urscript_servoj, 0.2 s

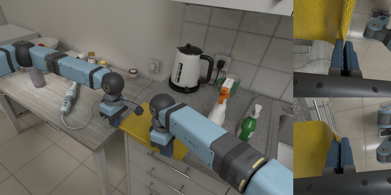R joints 87 49 -95 115 -97 96 -24, 511 -266 66, -5 -21 -98, -100 0 5, 3. L joints 86 13 -93 96 89 -87 -7, 516 -37 66, -6 0 -100, -100 1 6, 3. Torso joints 288. Camera 158 -400 560, 68 42 -60, 55 -84 3
servoj([1.5238, 0.8465, -1.6638, 1.9990, -1.6918, 1.6797, -0.4149]) # right
rq_move(247) # right
servoj([1.4986, 0.2204, -1.6189, 1.6777, 1.5505, -1.5221, -0.1264]) # left
rq_move(247) # left
set_torso([0.288])

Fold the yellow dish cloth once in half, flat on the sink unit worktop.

servoj([1.5525, 0.7751, -1.6348, 1.8120, -1.5528, 1.7740, -0.5451]) # right
rq_move(240) # right
servoj([1.5010, 0.1784, -1.5608, 1.4730, 1.7009, -1.6214, -0.2858]) # left
rq_move(240) # left
